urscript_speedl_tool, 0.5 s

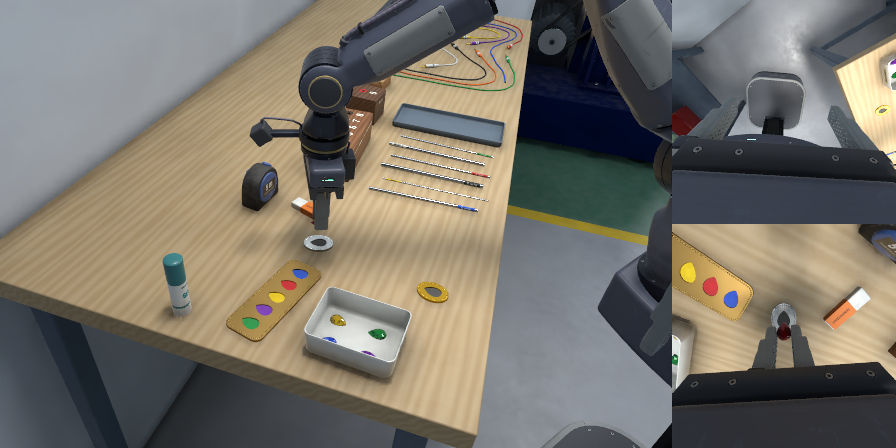R 1 500 640, 0 100 0, -13 0 99, 17. L 282 286 195, 0 100 0, -59 0 81, 110. Camera 555, 3 63 78, 100 -5 0

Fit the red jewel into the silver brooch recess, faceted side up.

speedl(in_tool([0.000, -0.002, 0.064, 0.00, 0.00, -0.03]), a=5) # right
rq_move(227) # right
speedl(in_tool([0.000, 0.000, 0.000, 0.00, 0.00, 0.00]), a=5) # left
rq_move(0) # left
